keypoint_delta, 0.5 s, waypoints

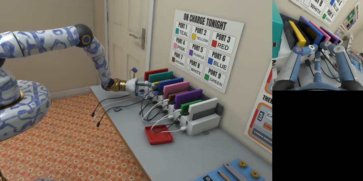R 113 487 926, 98 -3 -20, -20 0 -98, 11, tips 0 -7 144, 14 7 147, -15 9 146. Base. Camera 1367, 2 47 88, 100 -4 0

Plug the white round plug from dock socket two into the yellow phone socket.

R466500511501501507498501491t500490502i501501500m500500501 B500500500
